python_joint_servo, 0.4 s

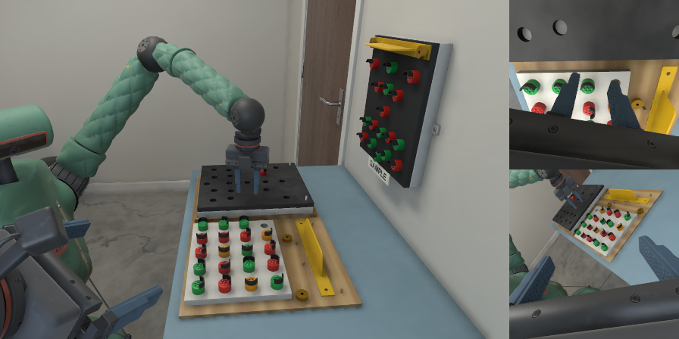R joints 64 101 -24 104 153 -77 -15, 492 -568 310, 43 81 -40, 73 -57 -37, 110. L joints 144 17 -125 98 -40 75 -47, 686 -37 117, 0 0 -100, 97 -25 0, 37. Torso joints 270. Base. Camera 617 -887 561, 9 91 -41, 99 -10 1
right.servo_j([1.122, 1.758, -0.424, 1.815, 2.676, -1.347, -0.263])
right.gripper.move(0.110)
left.servo_j([2.507, 0.293, -2.180, 1.717, -0.699, 1.304, -0.815])
left.gripper.move(0.037)
torso.move(0.270)
base.move(0.000, 0.000, 0.000)

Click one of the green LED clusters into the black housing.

right.servo_j([1.120, 1.754, -0.417, 1.816, 2.672, -1.347, -0.257])
left.servo_j([2.517, 0.206, -2.213, 1.740, -0.656, 1.203, -0.569])
